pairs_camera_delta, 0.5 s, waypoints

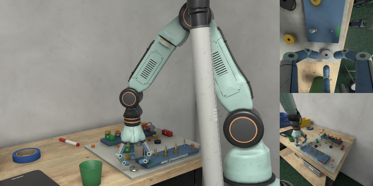R -22 259 1133, 3 98 19, 14 18 -97, 41, tips 0 -29 133, 25 14 133, -25 14 133. Base. Camera 509, -2 -98 -19

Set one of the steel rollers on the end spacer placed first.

position x=-1 y=+22 z=+5 rotation rx=-0.2 ry=-0.1 rz=+0.5 grip=-1 thumb thumb_x=+0 thumb_y=+0 thumb_z=+0 index index_x=+0 index_y=+0 index_z=+0 middle middle_x=+0 middle_y=+0 middle_z=+0 | base forward=+0 left=+0 turn_left=+0.0
